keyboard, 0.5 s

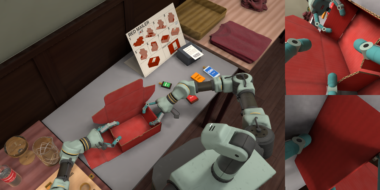R 34 1137 687, -70 65 -30, -53 -75 -39, 68, tips 0 -46 147, 37 16 146, -37 16 146. L -138 1076 582, 77 25 59, 40 52 -75, 75, tips 0 45 146, 39 -23 147, -39 -23 146. Base. Camera 1185, 0 81 59, 100 0 0

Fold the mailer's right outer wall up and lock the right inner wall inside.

R> a1 f3 s3 i4 l10 x6 index -12 12 -12 middle 0 6 0 L> z8
